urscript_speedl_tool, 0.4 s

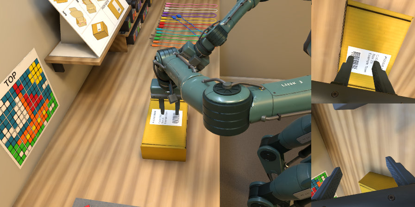R 53 645 859, -65 76 8, 75 65 -9, 88. L 8 633 622, 0 100 0, -99 0 13, 38. Base. Camera 1553, -4 69 72, 100 6 0

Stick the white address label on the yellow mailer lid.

speedl(in_tool([0.000, 0.000, 0.000, 0.00, 0.00, 0.00]), a=5) # right
rq_move(52) # right
speedl(in_tool([0.191, 0.008, -0.125, 0.00, 0.00, 0.00]), a=5) # left
rq_move(52) # left
set_base([0.000, 0.000, 0.000])
